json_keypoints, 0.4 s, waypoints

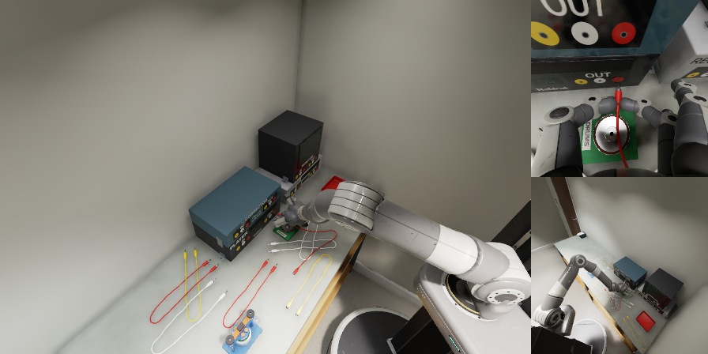R 438 -572 47, 36 -61 -71, -84 -54 4, 4, tips 0 -16 158, 30 94 177, 0 11 161, -30 93 177. Base. Camera 671 211 1017, -15 -73 -67, -98 20 -1
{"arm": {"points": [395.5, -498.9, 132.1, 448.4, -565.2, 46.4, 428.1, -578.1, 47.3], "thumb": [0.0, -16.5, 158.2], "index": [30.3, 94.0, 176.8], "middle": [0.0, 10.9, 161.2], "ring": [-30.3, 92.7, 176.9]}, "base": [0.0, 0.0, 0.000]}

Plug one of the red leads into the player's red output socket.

{"arm": {"points": [401.3, -504.8, 132.3, 452.5, -572.2, 46.6, 435.7, -583.0, 47.4], "thumb": [0.0, -4.9, 150.7], "index": [30.3, 94.3, 177.0], "middle": [0.0, -7.1, 149.1], "ring": [-30.3, 93.4, 176.3]}, "base": [0.0, 0.0, -0.001]}
